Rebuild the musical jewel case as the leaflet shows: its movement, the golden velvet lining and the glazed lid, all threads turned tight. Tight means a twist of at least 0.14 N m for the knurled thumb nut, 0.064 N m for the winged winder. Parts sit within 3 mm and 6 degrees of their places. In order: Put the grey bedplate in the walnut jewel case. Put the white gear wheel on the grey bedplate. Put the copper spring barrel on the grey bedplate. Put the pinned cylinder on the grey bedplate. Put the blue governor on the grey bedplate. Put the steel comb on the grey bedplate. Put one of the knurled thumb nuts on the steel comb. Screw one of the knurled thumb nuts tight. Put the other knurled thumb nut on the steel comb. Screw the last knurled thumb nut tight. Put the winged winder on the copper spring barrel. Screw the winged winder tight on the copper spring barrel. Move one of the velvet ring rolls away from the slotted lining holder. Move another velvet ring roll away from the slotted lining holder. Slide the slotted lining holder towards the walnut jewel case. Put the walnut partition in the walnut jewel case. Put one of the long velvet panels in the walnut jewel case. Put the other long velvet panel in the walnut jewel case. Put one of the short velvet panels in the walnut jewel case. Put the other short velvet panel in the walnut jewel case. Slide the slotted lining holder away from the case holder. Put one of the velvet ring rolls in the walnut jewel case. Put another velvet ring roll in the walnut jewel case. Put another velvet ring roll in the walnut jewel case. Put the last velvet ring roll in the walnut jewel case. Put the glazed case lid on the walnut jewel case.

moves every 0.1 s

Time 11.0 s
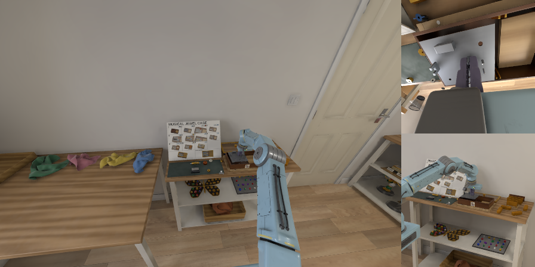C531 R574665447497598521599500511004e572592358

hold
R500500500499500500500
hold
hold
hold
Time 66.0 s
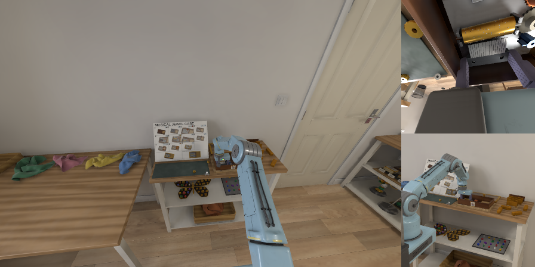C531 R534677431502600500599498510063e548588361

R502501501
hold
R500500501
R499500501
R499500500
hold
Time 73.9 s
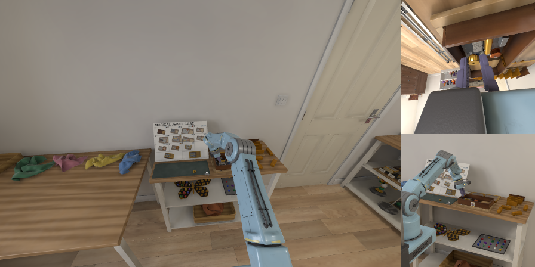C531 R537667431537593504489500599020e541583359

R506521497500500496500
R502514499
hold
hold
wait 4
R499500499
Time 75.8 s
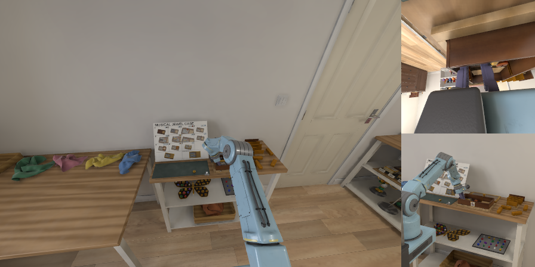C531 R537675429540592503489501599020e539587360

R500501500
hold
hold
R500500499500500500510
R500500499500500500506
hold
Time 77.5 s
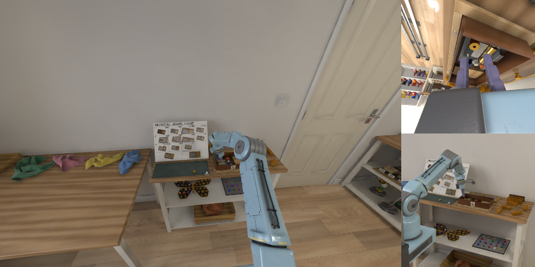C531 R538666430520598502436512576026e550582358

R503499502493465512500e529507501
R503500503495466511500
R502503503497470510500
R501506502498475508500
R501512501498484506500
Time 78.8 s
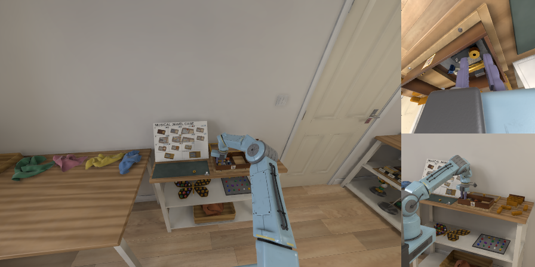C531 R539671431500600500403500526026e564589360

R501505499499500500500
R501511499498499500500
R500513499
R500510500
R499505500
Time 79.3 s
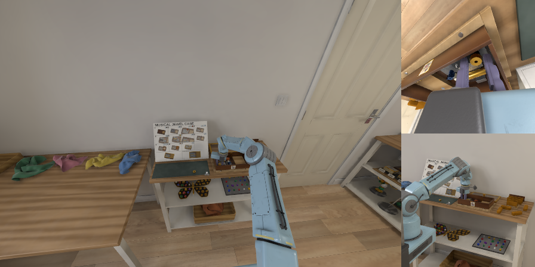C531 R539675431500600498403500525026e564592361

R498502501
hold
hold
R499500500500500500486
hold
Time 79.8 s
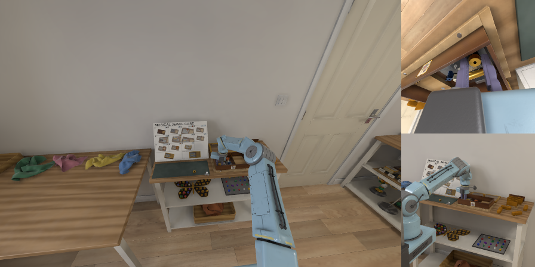C531 R539676431500600498403500525020e563593361

hold
hold
hold
hold
R500500499500514500500
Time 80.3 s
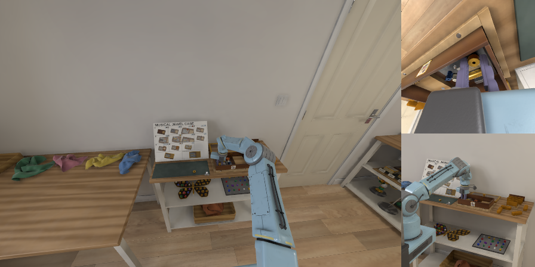C531 R539676431500600498404500528020e563593361

R500500498500528500500
R499501497500539500500e487489499
R498501497500547500500e476484498
R498500497500552500500
R497500498500552500500
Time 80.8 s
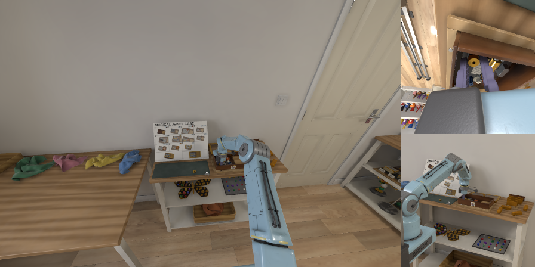C531 R538676429498600499455500589020e556587360

R497500499500553500500
R497500500500554500500
R497500501500554500500
R497500502500554500500
R498500502500555500500
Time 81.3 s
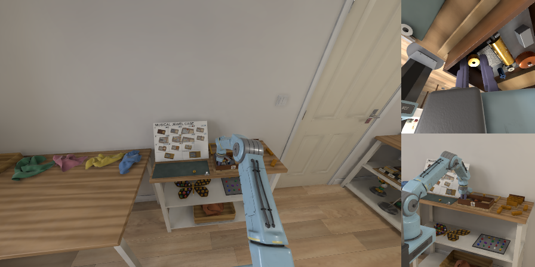C531 R535676430498600501551500586020e549584359

R498500503500556500500
R499500504499557500500
R500500504499557500500
R501500504500557500500
R502501504500558500500
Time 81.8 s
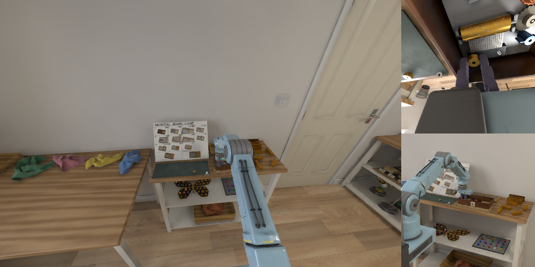C531 R534676431499600502600501507020e539584359

R503501504499559500500
R504501504499559500500
R505501503500559500500
R506501502500559500500
R506501502499559500500
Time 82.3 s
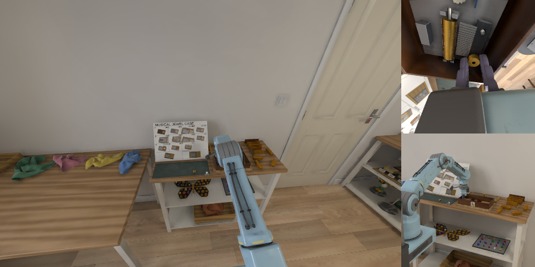C531 R535676434501600501542500409020e530588360

R506501500499559500500
R506501499500558500500
R506501498500559500500
R506501497499559500500
R505501496499558500500
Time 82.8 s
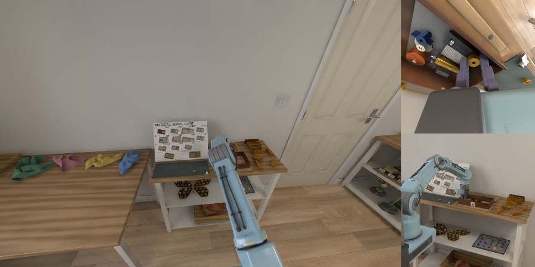C531 R538676434502600499447500415020e524592360

R504501496500559500500
R503501495500559500500
R502501495499558500500
R501501495499559500500
R500501495500557500500
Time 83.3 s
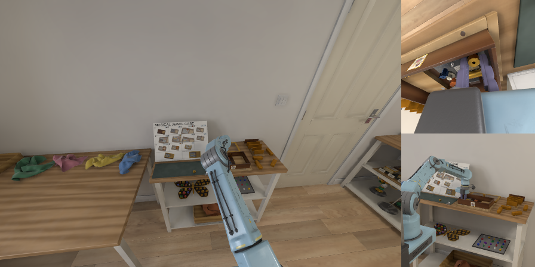C531 R539676431500600498402501518020e517596359

R499501496500549500500
R499501497500538500500
R499501499500521500500
R500501500
hold
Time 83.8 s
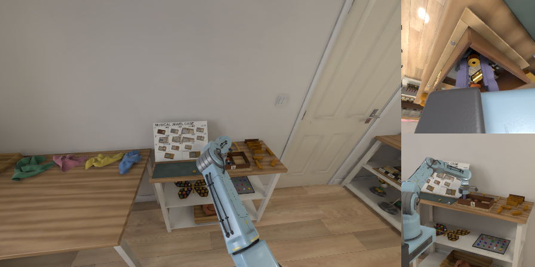C531 R538676430499600498420501560020e512598358

hold
R500501500500500500510
R500501500500500500505
hold
hold
R500498500500498500500
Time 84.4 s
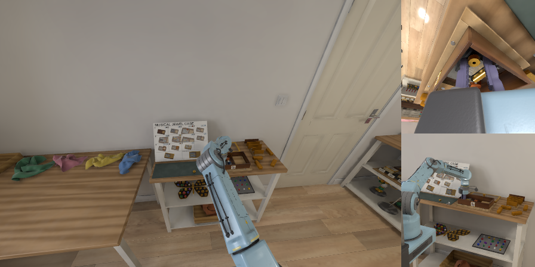C531 R539676430499600498420501560025e512598358

R502491500501491500500
R503486500502485499500
R502489500502484500500
R501497501500481500500
R502500504500466500500
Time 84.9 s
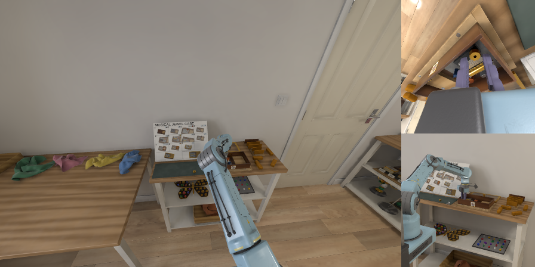C531 R539672430500600500409500542025e514594358

R501500506500450500500
R500500506500443500500
R499500506500441500500
R497500506500441500500
R496499505500441500500
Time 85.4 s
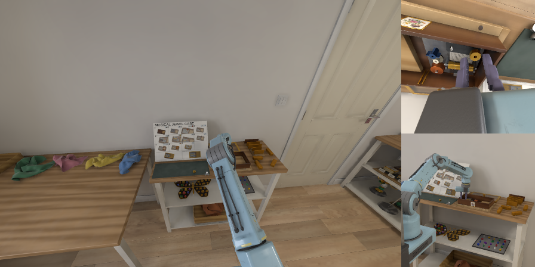C531 R539672433500600500414500450025e523591359

R495500504500442500500
R495500503501442500500
R494500501500442500500
R494499500500441500500
R494500499500442500500
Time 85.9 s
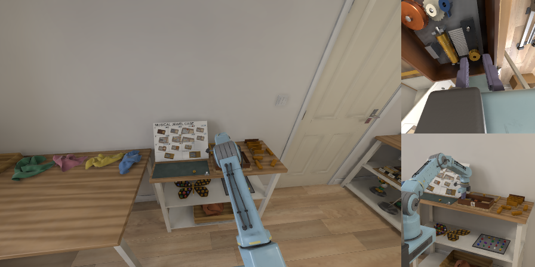C531 R536672435500600500517500401025e529588360

R495500497500442500500
R495500496500442500500
R496500495500441500500
R497500495500441500500
R498500494500442500500
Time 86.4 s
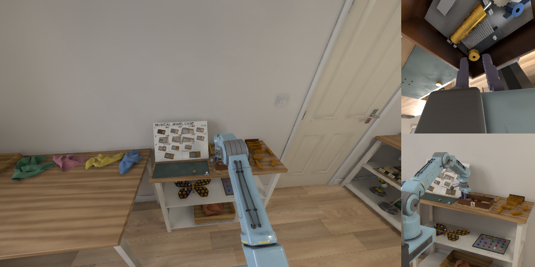C531 R534672433500600499595500470025e536585359

R500500494501442499500
R501500494501441500500
R503500494500441500500
R504500495500442500500
R504500496500443500500
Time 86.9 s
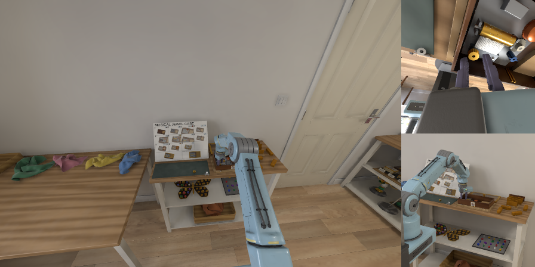C531 R535672429500600500571500571025e544582358

R505500497500444500500
R506500498500446500500
R506500499500447500500
R505500500500446500500
R505500502501446500500
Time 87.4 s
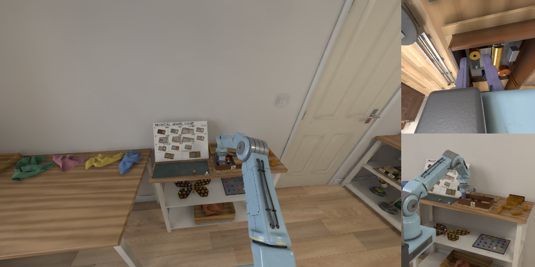C531 R537672429500600499476501597025e553582358

R505500503501448500500
R505500503500449500500
R503501504500451500500e514510502
R503500504500456500500e514510502
R502502503500466500500e509509502
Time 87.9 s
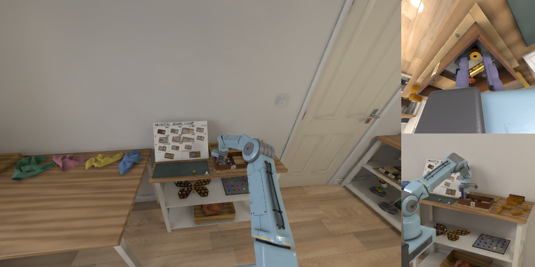C531 R539672430500600500408500540025e560586359

R501509502500483500500
R499512501
R498508501
R498503500500500500475
hold
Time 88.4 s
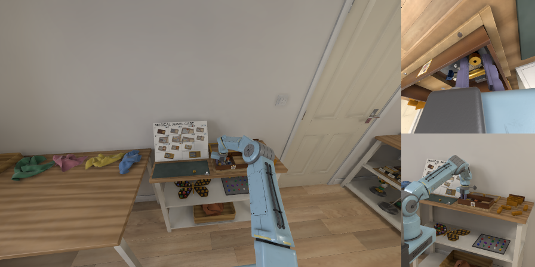C531 R539676431500600500403500525024e561589360

hold
hold
hold
hold
hold
hold
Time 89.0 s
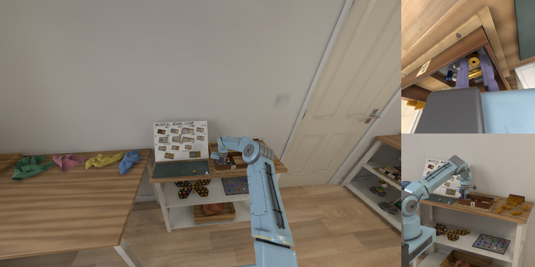C531 R539676431500600500403500525020e561589360

R501500498500514500500
R500500497500529500500
R499500497499540500500e487491498
R498500497499548500500
R498500497500551500500
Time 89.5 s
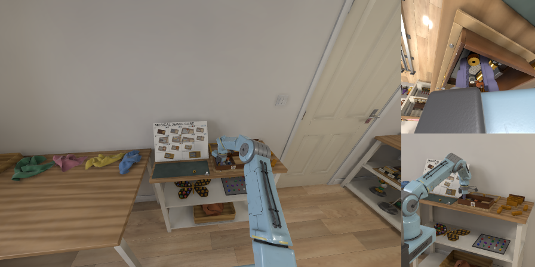C531 R538676430499600500438500578020e556587360

R497500498500553500500
R497500499500553500500
R496500500500554499500
R496500501500554499500
R496500502500555500500
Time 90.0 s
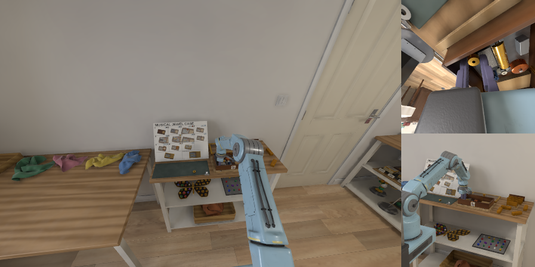C531 R536676429500600500523500597019e549584359

R497500503500555500500
R497500504500556500500
R498501504499557500500
R499501504499557500500
R500501505500558500500
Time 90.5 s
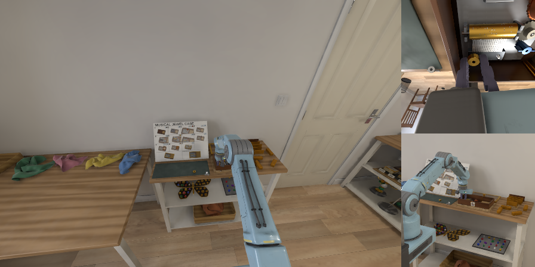C531 R534676431500600500598500519019e540585359

R501501505500559500500
R502501505499559500500
R504501505499559500500
R505501504500559500500
R506501503500558500500
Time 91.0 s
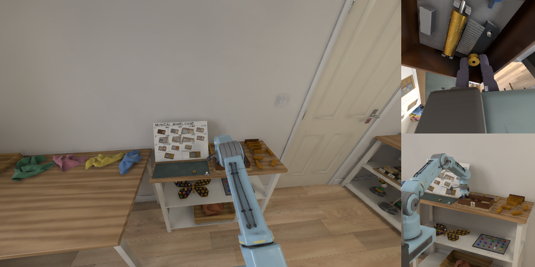C531 R535676433500600500561500421019e532588360

R506501502500559500500
R507501501500559500500
R507501500499558500500
R507501498499559500500
R506501497499558500500
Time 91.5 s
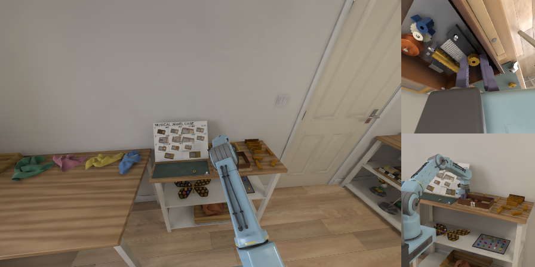C531 R537676434500600500467500405019e525591360

R506501496499559500500
R505501495499559500500
R504501495499559500500
R503501494499558500500
R502501494499558500500
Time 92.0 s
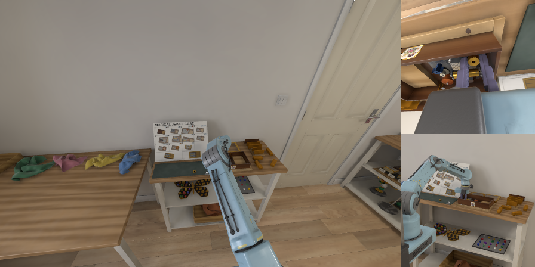C531 R539676432500600500401500486020e518594359

R500501494499556500500
R500501495499549500500
R499501496499538500500
R500501498500521500500
R500501499
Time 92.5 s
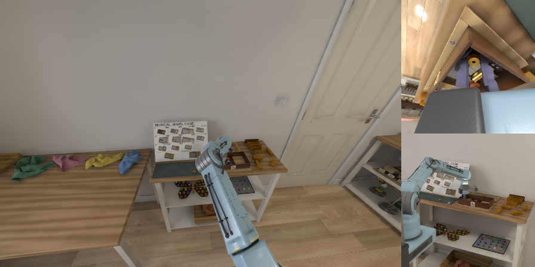C531 R539676430500600500420500560020e511598358

hold
R500501499500500500500
R500501499500500500510
R500501499500500500505
R500501500
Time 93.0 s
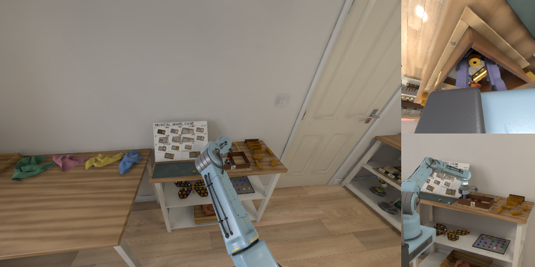C531 R539676430500600500420500560025e511598358

hold
R500498500
R501492499
R502487499500497500500
R502490501500485500500
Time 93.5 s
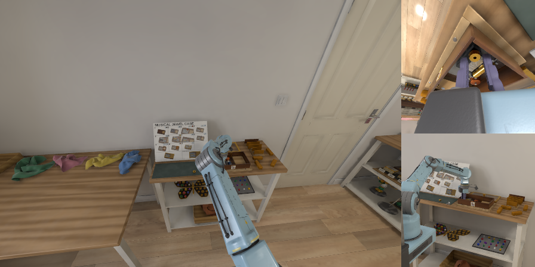C531 R539673430500600500417500556025e511596357

R502497502500471500500
R502500504500457499500
R501499506500446499500
R500500507500442500500
R499500506500441500500
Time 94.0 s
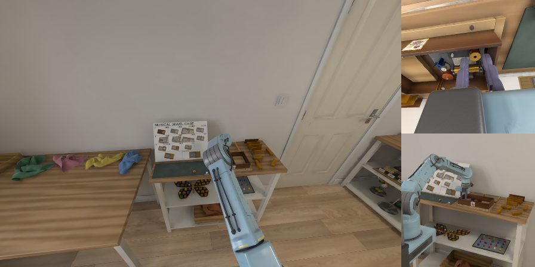C531 R540673432500600500402500481025e519592359

R497500505500441500500
R496500505500442500500
R496500504500442500500
R495499503500441500500
R494500501500442500500
